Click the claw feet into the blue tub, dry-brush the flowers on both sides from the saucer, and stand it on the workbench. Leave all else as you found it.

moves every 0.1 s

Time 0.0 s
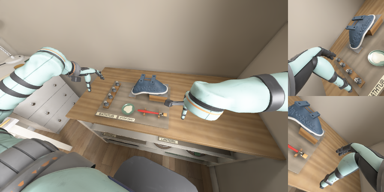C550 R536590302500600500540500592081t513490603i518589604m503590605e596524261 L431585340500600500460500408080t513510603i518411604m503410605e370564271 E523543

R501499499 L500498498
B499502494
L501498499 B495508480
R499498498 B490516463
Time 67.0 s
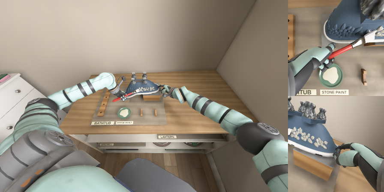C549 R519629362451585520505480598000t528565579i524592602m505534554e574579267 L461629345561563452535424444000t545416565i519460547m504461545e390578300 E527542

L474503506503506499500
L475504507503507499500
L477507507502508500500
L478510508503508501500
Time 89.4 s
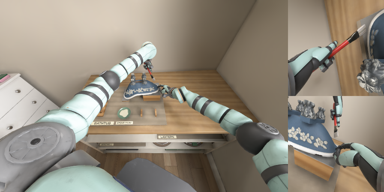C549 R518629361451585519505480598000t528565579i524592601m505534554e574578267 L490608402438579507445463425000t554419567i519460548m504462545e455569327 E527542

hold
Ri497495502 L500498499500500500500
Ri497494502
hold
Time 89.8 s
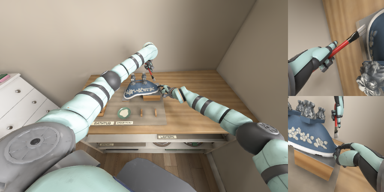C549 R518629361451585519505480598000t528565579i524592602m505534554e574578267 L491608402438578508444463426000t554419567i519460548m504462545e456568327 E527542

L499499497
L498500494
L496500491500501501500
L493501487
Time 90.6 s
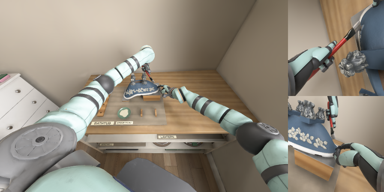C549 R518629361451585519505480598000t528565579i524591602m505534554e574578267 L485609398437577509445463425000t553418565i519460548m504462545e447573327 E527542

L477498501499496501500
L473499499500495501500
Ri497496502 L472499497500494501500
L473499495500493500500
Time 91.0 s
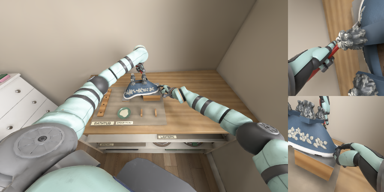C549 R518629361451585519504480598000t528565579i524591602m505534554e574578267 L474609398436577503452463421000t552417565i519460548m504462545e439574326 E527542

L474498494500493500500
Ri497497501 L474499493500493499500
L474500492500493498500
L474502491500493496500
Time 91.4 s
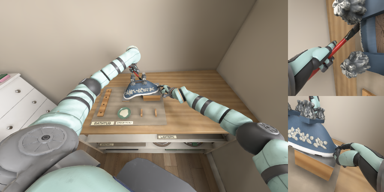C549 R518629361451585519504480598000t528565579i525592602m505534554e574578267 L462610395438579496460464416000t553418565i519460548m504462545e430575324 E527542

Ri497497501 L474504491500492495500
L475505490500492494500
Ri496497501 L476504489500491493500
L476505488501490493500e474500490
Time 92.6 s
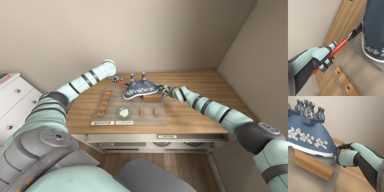C549 R518629361451585519504480598000t528565579i524593602m505534554e574578267 L435622377473594481498480402000t554419566i519460548m504462545e397577307 E527542

L490513481503485495500
Ri498496502 L494510483502488496500
L496507486502491497500
L495504491502493498500
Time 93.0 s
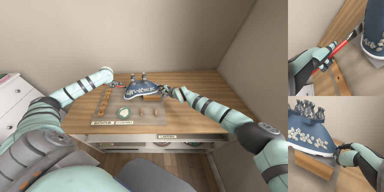C549 R519629361451585519504480598000t528565579i524593602m505534554e574578267 L432627370483597481516484403000t554419566i519460548m504462545e392578301 E527542

Ri498495502 L493502496501494498500
Ri498495501 L489499500501494498500
L485498498502493498500
L489501478504485496500
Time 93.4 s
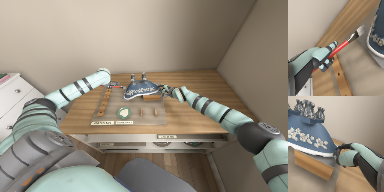C549 R519629361451585519505480598000t528565579i524593602m505534554e574578267 L427628369488598482525485404000t554419567i519460548m504462545e389577298 E527542

L495505459506478494500
Ri498495502 L499505457506479495500e485499479
Ri498494502 L502504467504484497500
L503502482502491498500
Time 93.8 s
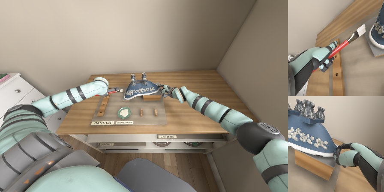C549 R519629361451585519505481598000t528565579i524593602m505534554e574578267 L427630355499599488549490413000t554419567i519460548m504462545e382575290 E527542

L501500494
hold
hold
Ri498494502
hold
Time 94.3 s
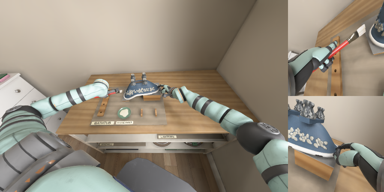C549 R519629361451585519505480598000t528565579i524592602m505534554e574578267 L427631353501599489553490416000t554419567i519460548m504462545e382575290 E527542

R500500497 L501497495500501500500
R501498497 L502495487501505499500
R502493497 L506492477502509498500
R504487496i498495502 L512490468503513497500
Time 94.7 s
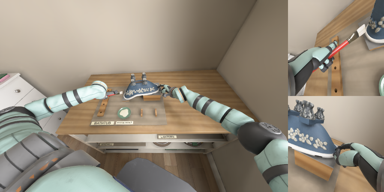C549 R519628361451585519505481598000t528565579i524589603m505534554e575578267 L428630347502599490547490412000t554419567i519460548m504462545e379572286 E527542

R508479494 L525492468504514497500
R515473490500501500500i501504499 L541496474504513497500
R522471486i502506498 L553500480503513497500
R527469484500502500500e533486487 L558502483502513498500
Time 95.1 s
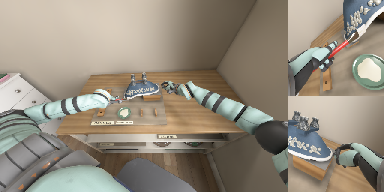C549 R525618358451585519506481598000t528565579i523589603m505534554e585572265 L444629336504600495527494404000t554419567i519460548m504462545e380577286 E527542

R530468480499502500500e535486483 L560502485502512498500
R531471475499502500500e536485479 L560502485503512497500
R531475470 L559505486503511497500
R531478466500501500500 L558510489502509497500
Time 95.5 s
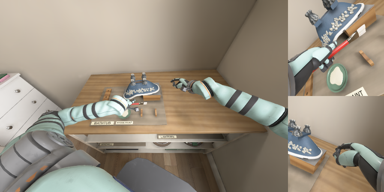C549 R538606347452585521509481598000t528565579i524592602m505534554e601566255 L470631330507600498510498400000t554419567i519460548m504462545e396594294 E527542

R531481465500501501500 L554516493502508498500
R532482465500501501500 L548521496502506498500
R532482465499502500500 L535522498501504499500
R531482464 L517519499
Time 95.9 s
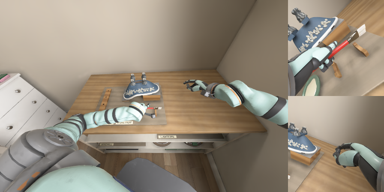C549 R552598333453585523512481597000t528565579i524592602m505534554e614560240 L490639328508600500500500400000t554419567i519460548m504462545e413607297 E527542

R530483464499501500500 L505515499
R530482465500501500500 L500510499500500500500
R531482465500501500500 L499506500
R531482465499501500500 L499502500
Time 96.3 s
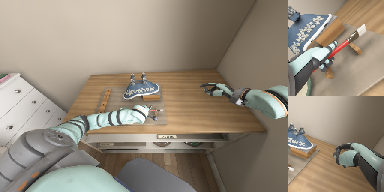C549 R566590318453585524514481597000t528565579i524592602m505534554e623552222 L492645328508600500500500400000t554419567i519460548m504462545e414608297 E527542

R531482465499502501500
R531482466
R531483467500501500500
R529483468500501500500
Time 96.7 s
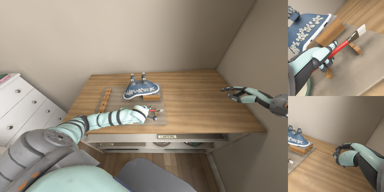C549 R579583303454585525517481597000t528565579i524592602m505534554e626543202 L492645329508600500500500400000t554419567i519460548m504462545e414608297 E527542

R523486473499501500500
R516490482499501500500
R509494490
hold
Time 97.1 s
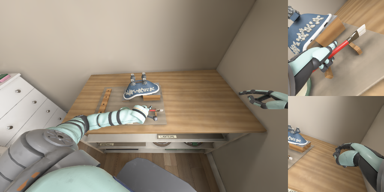C549 R587579295454585525518482597000t528565579i524592602m505534554e624538191 L492645329508600500500500400000t554419567i519460548m504462545e414608297 E527542

R500498499500500500500
hold
hold
hold
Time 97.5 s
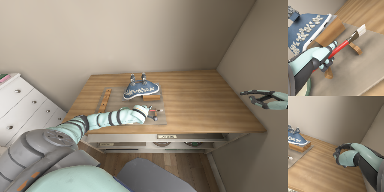C549 R587579295454585525518482597000t528565579i524592602m505534554e624538191 L492645329508600500500500400000t554419567i519460548m504462545e414608297 E527542

hold
R498499500 L498499500
hold
R499499500
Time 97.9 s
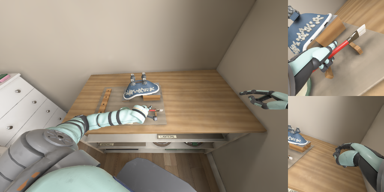C549 R587579295454585525518482597000t528565579i524592602m505534554e624538191 L491645329508600500500500400000t554419567i519460548m504462545e413608297 E527542

hold
hold
L499499499500500501500i501498495m500497495
L499500498500500502500i500501502m500501503
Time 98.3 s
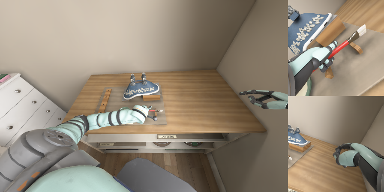C549 R587579295454585525518482597000t528565579i524592602m505534554e624538191 L491645329507600500500500400000t554419567i519460547m504462544e414608297 E527542

L499501495500500504500i499498521m500499524
L499501493500500505500i499482536m500480544
L499501493500501505500i500479533m500473540
L498500494500501504500i501482518m500479521
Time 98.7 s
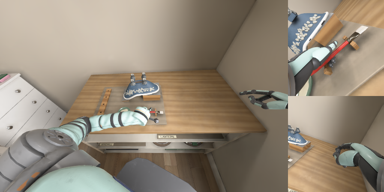C549 R587579295454585525518482597000t528565579i524592602m505534554e624538191 L491646327501600500499500400000t554419567i519450579m504451583e416610296 E527542

L498499495500501504500i501489506m500486507
L499499495500500504500i500495502e506502501
L499498497500500504500
L499498499500501504500
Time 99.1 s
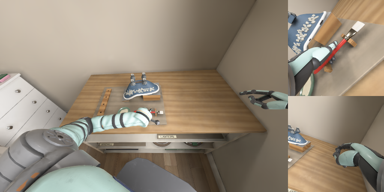C549 R587579295454585525518482597000t528565579i524592602m505534554e624538191 L490646325494600500499500400000t554419567i519440585m504437590e418611296 E527542

L499498501
L499498503
L499498506
L499498509
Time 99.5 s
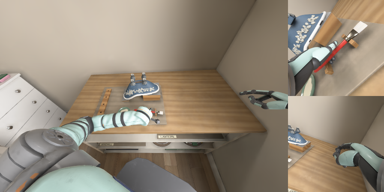C549 R587579295454585525518482597000t528565579i524592602m505534554e624538191 L490646327492600500498500400000t554419567i519440585m504437590e418610297 E527542

L499498510
L499496509
L499490505
L500484501501500500500
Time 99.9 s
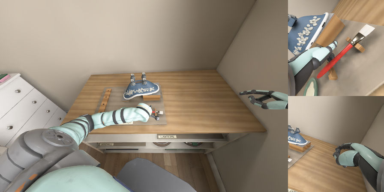C549 R587579295454585525518482597000t528565579i524592602m505534554e624538191 L490643330492600500498500400000t554419567i519440585m504437590e419609298 E527542

L500483499502504504500
L499483499503510509500
L499477499505517517500e508490514
L499471498508524524500e511488518
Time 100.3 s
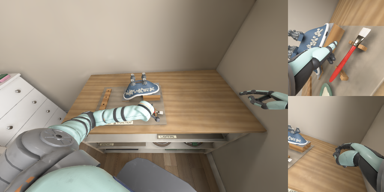C549 R587579295454585525518482597000t528565579i524592602m505534554e624538191 L490635331475596510478504403000t554419567i519440585m504437590e421607302 E527542

L499471499509527528500e511487518
L498474500508528530500e511486518
L497478502508527532500e509483518
L497484503509526532500e507482518
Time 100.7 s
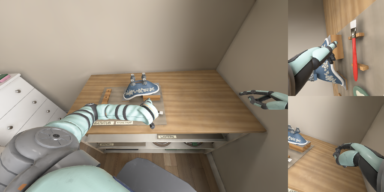C549 R587580295454585525518482597000t528565579i524592602m505534554e624538191 L488624332444573539439496421000t554419567i519440585m504437590e425601309 E527542

L497488503508525533500e506479519
L496491503508524534500
L495493504509523534500
L494496506509522535500
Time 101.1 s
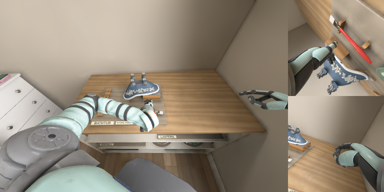C549 R587579295454585525518482597000t528565579i524592602m505534554e624538191 L486619335436533570423469445000t554419567i519440585m504437590e428592317 E527542

L494498506509521536500e509472517
L494500507509520537500e511472516
L493502508510518537500e511475514
L493503508510517537500e513477512
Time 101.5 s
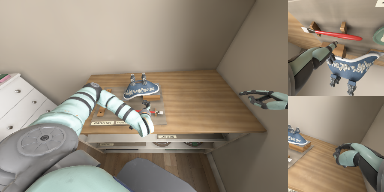C549 R587579295454585525518482597000t528565579i524592602m505534554e624538191 L484619339455488588437435459000t554419567i519440585m504437590e432580323 E527542

L492504509511516537500e514478510
L492505509511515537500e515480509
L491506510512514538500e517482507
L491506511512513538500e513487505
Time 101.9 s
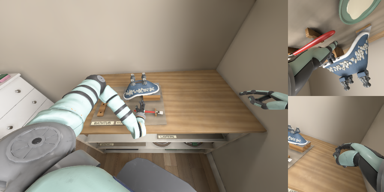C549 R587579295454585525518482597000t528565579i524592602m505534554e624538191 L482620344494455589471415455000t554419567i519440585m504437590e438572327 E527542

L491505511513512537500e504494502
L492504509512510534500e496500500
L494502507509507525500e494500499
L495502504506505516500e496500500
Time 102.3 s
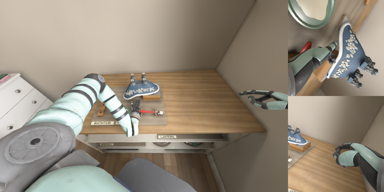C549 R587579295454585525518482597000t528565579i524592602m505534554e624538191 L481622347526446580500417444000t554419567i519440585m504437590e437571327 E527542

L497500502503502508500e499500500
hold
L500498499500500500500
hold
hold
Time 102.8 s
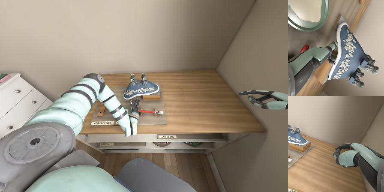C549 R587579295454585525518482597000t528565579i524592602m505534554e624538191 L481622348531446578505419441000t554419567i519440585m504437590e436570327 E527542

Lt506508505i500498506m500499501
Lt510532520i500489516m500495505
Lt496558533i499478519m500485512
Lt465575532i499476512m499478513
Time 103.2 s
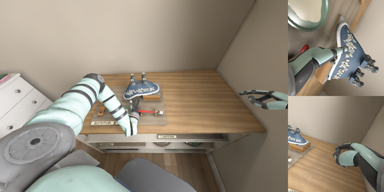C549 R587579295454585525518482597000t528565579i524592602m505534554e624538191 L481622348531446578505419441004t563446585i519428601m504431596e437570327 E527542

Lt455560520i499486504m499479509
Lt463541505i500493500
hold
Lt490509497
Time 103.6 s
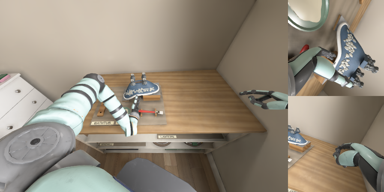C549 R587579295454585525518482597000t528565579i524592602m505534554e624538191 L481622348531446578505419441080t519507605i518412604m503411605e437570327 E527542

L499500501t494497500i500502501m500504500
L498502509t496489501i500507501m500509501e501498500
L497504518t498484501i500512500m500513500e500497501
L497503522t499487500i500511500m500512500e500495501
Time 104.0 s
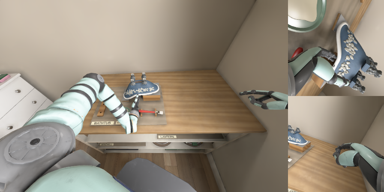C549 R587579295454585525518482597000t528565579i524592602m505534554e624538191 L480624353531446578505419441063t513497605i518421605m503421605e436570327 E527542

L498499523t500495500i500496500m500511500e499493502
L498496519t500496500m500505500e498493501
L498497512i500494500m500501500e497497500
Lt501484498i500513500m500502499e499497500
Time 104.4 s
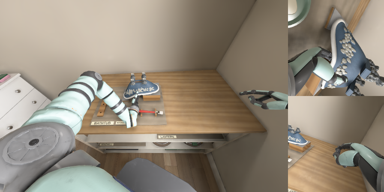C549 R587579295454585525518482597000t528565579i524592602m505534554e624538191 L480623361531445578505419441057t513492605i518416606m503427605e435568328 E527542

Lt500499500i500500499m500502500
Li500502499
Li500503499
Lt500499500i500507500m500501500
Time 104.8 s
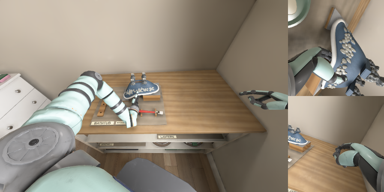C549 R587580295454585525518482597000t528565579i524592602m505534554e624538191 L480624361531446578505419442051t513490605i518423606m503430605e435567328 E527542

Lt501477496i500513501m500508499
Lt500498500i500501500m500503500
Lt500498500i500503499m500505500
Lt500500501i500502499m500504500
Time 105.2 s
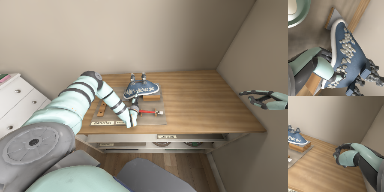C549 R587580295454585525518482597000t528565579i524592602m505534554e624538191 L480624361531446578505419442037t513483604i518430605m503435605e435567328 E527542

Lt500498500m500505500
Lt500497500i500505500m500505500
Lt500497500i500505500m500505500
Li500505500m500505500
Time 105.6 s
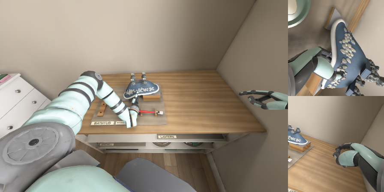C549 R587580295454585525518482597000t528565579i524592602m505534554e624538191 L480624361531446578505419442028t513479604i518435605m503441605e435567328 E527542

Lt500497500i500505500m500505500
Lt500497500i500505500m500505500
L499498500t500497500i500505500m500499500
Lt500497500i500505500m500499500
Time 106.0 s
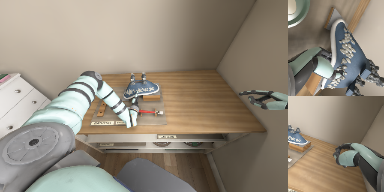C549 R587580295454585525518482597000t528565579i524592602m505534554e624538191 L480624361531446578505419442021t513476604i518441605m503443605e435567328 E527542

Lt500497500i500505500
Lt500496500i500499500
Lt499496500
Lt499496500
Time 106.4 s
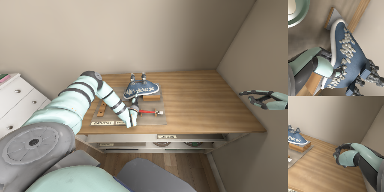C549 R587580295454585525518482597000t528565579i524592602m505534554e624538191 L480624361531446578505419441017t513472604i518441605m503443605e435567328 E527542

Lt500496500
Lt500496500
Lt500496500
Lt500496500
Li500501500m500501500
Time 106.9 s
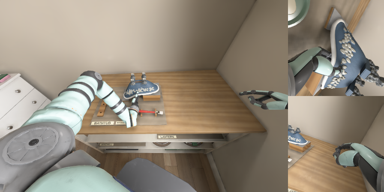C549 R587580295454585525518482597000t528565579i524592602m505534554e624538191 L480623361531446578505419441013t513467605i518440605m503443606e435567328 E527542

L499499499t501486494i500510498m500506498
Lt503476487i499518495m500510496
Lt504472483i499521493m500512495
Li500517494
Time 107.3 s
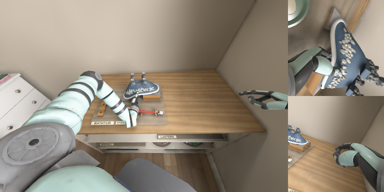C549 R587580295454585525518482597000t528565579i524592602m505534554e624538191 L480623361531445577505419441005t513463603i517446604m503445605e435567328 E527542

Lt504473484i500516494m501511495
L499499499499500500500
hold
hold
